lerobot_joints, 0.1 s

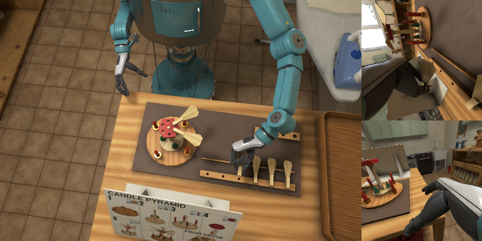R joints -28 0 -3 144 6 -49 52, 367 -168 86, 46 59 -66, 81 -58 4, 96, tips 15 -12 123, 21 106 124, 4 106 125. L joints 68 37 -56 57 105 -46 -119, 704 264 127, 77 -2 -64, 7 100 6, 1, tips 15 -34 124, 16 -57 126, 6 -44 69. Torso joints 302. Base. Camera 851 85 1034, -33 -5 -94, -7 100 -3
{"right_j1.pos": -28.2, "right_j2.pos": 0.3, "right_j3.pos": -2.7, "right_j4.pos": 143.8, "right_j5.pos": 5.8, "right_j6.pos": -48.5, "right_j7.pos": 52.4, "right_grip.pos": 100, "right_thumb_x.pos": 15.0, "right_thumb_y.pos": -12.0, "right_thumb_z.pos": 123.1, "right_index_x.pos": 21.2, "right_index_y.pos": 105.6, "right_index_z.pos": 124.3, "right_middle_x.pos": 4.0, "right_middle_y.pos": 106.3, "right_middle_z.pos": 125.3, "left_j1.pos": 67.6, "left_j2.pos": 37.5, "left_j3.pos": -55.9, "left_j4.pos": 56.6, "left_j5.pos": 104.5, "left_j6.pos": -45.8, "left_j7.pos": -118.8, "left_grip.pos": 1, "left_thumb_x.pos": 14.6, "left_thumb_y.pos": -34.2, "left_thumb_z.pos": 124.5, "left_index_x.pos": 15.9, "left_index_y.pos": -56.7, "left_index_z.pos": 125.9, "left_middle_x.pos": 6.5, "left_middle_y.pos": -43.8, "left_middle_z.pos": 69.1, "t1.pos": 302.2, "forward.pos": 0.0, "left.pos": 0.0, "turn_left.pos": 0.0}

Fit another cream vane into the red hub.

{"right_j1.pos": -28.2, "right_j2.pos": 0.3, "right_j3.pos": -2.7, "right_j4.pos": 143.7, "right_j5.pos": 5.7, "right_j6.pos": -48.5, "right_j7.pos": 52.4, "right_grip.pos": 100, "right_thumb_x.pos": 15.0, "right_thumb_y.pos": -12.0, "right_thumb_z.pos": 123.1, "right_index_x.pos": 21.2, "right_index_y.pos": 105.6, "right_index_z.pos": 124.3, "right_middle_x.pos": 4.0, "right_middle_y.pos": 106.3, "right_middle_z.pos": 125.3, "left_j1.pos": 70.8, "left_j2.pos": 42.6, "left_j3.pos": -60.4, "left_j4.pos": 72.9, "left_j5.pos": 95.7, "left_j6.pos": -42.3, "left_j7.pos": -98.4, "left_grip.pos": 0, "left_thumb_x.pos": 15.6, "left_thumb_y.pos": -41.5, "left_thumb_z.pos": 122.3, "left_index_x.pos": 17.0, "left_index_y.pos": -48.5, "left_index_z.pos": 122.8, "left_middle_x.pos": 6.5, "left_middle_y.pos": -43.8, "left_middle_z.pos": 66.1, "t1.pos": 302.4, "forward.pos": -0.1, "left.pos": 0.0, "turn_left.pos": 0.0}
